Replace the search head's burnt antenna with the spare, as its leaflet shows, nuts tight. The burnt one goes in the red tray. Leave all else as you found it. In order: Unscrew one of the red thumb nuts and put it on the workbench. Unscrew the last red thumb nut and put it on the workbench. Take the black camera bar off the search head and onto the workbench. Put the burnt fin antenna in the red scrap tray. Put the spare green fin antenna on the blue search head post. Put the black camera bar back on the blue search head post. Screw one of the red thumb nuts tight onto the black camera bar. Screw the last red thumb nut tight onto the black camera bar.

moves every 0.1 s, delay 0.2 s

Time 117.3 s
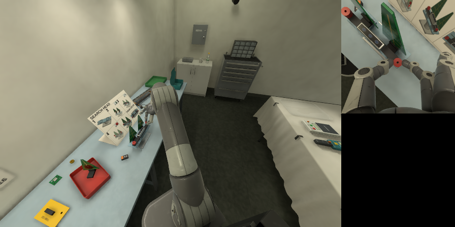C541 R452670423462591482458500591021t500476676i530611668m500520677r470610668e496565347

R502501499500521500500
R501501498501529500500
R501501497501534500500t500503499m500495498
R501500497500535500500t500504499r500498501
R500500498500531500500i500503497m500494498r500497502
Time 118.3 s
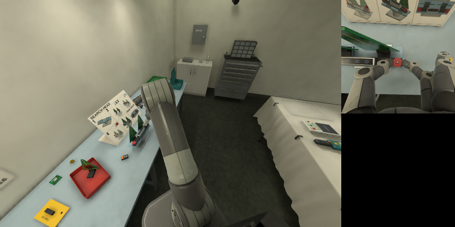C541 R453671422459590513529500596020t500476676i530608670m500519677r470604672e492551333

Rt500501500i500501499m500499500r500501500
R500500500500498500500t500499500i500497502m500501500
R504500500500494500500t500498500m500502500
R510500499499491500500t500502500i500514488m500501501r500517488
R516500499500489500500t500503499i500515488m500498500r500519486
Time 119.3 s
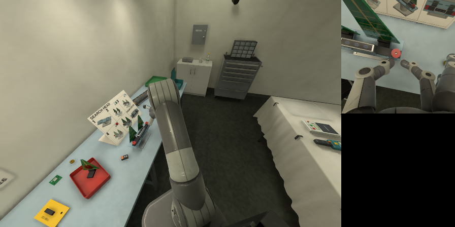C541 R458671424458591505512500599018t500478675i530623658m500519677r470623658e496554337

R474499507
R477500509501500500500t500504499
R487500490t500508498
R498499474t500508498
R508499483e502491490
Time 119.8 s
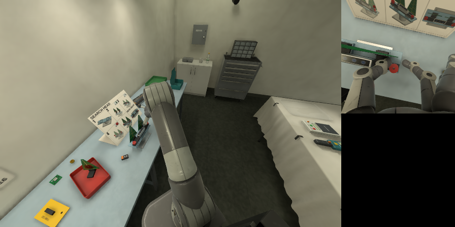C541 R448671421458591505512500599021t500476676i530624657m500521678r470624657e492555336

R518501500t500501500m500497499
R525502496t500499500m500491497
R525500492m500490497
R515498512m500488497
R503500529
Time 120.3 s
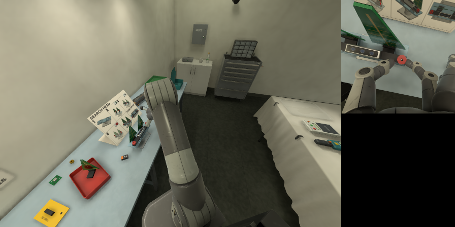C541 R456670418458591506512499599024t500477675i530624657m500524679r470624657e495551334

R489503517m500500501
R479501500m500503501
R472498503
R472499507t500503500
R484501490t500509499
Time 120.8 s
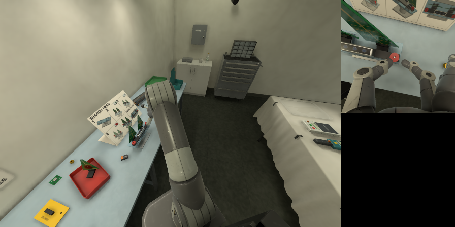C540 R451670425458591504511501599027t500469677i530624657m500520678r470625657e492556339

R498499473t500509499
R508498483t500504500
R517501500t500500499
R526502496t500498500m500491497
R526499492m500491497
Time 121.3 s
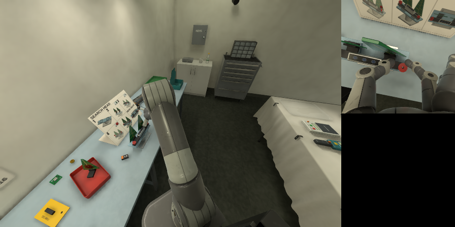C541 R451670419458591505512499599025t500479676i530624657m500528680r470625657e494552334

R515498512m500489496
R503500529m500493498
R489503517m500500501
R479501499m500502501
R472498502
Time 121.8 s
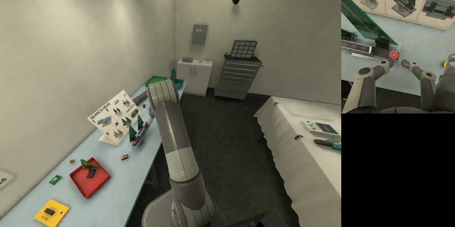C541 R457671424459591504512501599019t500477676i530624657m500518677r470625657e495555338

R471499506m500502500
R482501490t500508498
R498500474t500508498
R509499484e502491491
R517501500t500501500
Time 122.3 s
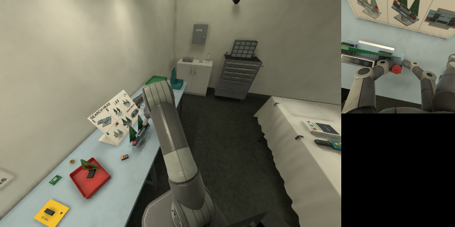C541 R448670419458591505512500599025t500477676i530624657m500525679r470625657e492553335

R525501496t500499500m500490498
R525499492m500490498
R516498512m500488497
R503501529
R488503517m500501500
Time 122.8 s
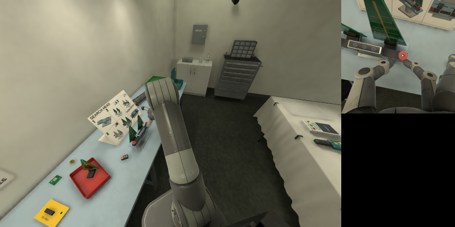C540 R458670421458590506512499599020t500477676i530624657m500520678r470625657e496552336

R479500499
R472498502m500503501
R472500507t500503500
R483502490t500508499
R498500474t500509498
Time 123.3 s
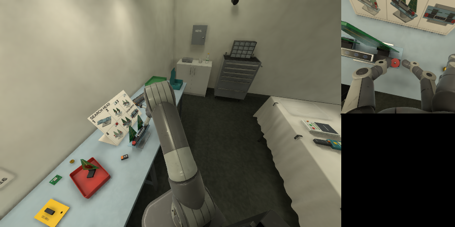C541 R449670425458591504511500599026t500471677i530624657m500520678r470625657e492557338

R509498483
R518500499t500500501
R526502496t500498501m500492498
R525500489m500490497
R515499500m500489497
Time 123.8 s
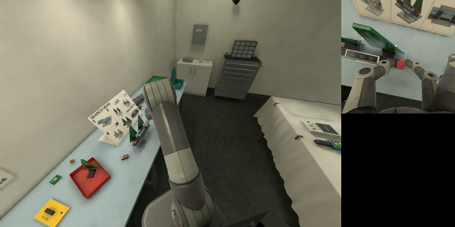C541 R454671418458591505512500599027t500478676i530624657m500528680r470625657e495551333

R507500514t500499500
R504502513m500500501
Rm500502501
hold
R499499500m500502500
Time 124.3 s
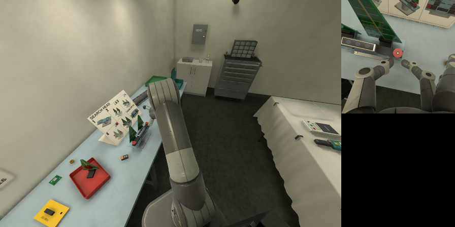C541 R459671421458591505512500599019t500477676i530624657m500519678r470625657e496553336

Rm500501500
hold
R500499504
R499499510
R491500508
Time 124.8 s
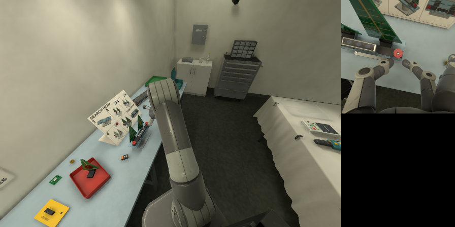C541 R459670422458591505512500599021t500477676i530624657m500521678r470625657e496553337

R480501501
R476500502
R474499511
R481501501t500506499
R492501478t500509498
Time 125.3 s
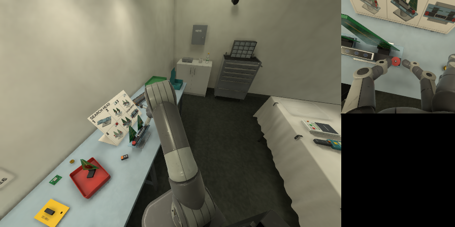C540 R450670425458591504511500599027t500470677i530624657m500521678r470625657e492556339

R504498476t500506498
R513499494t500501500e503496497
R523502501t500499500m500494498
R529501491m500491497
R522498500m500489496
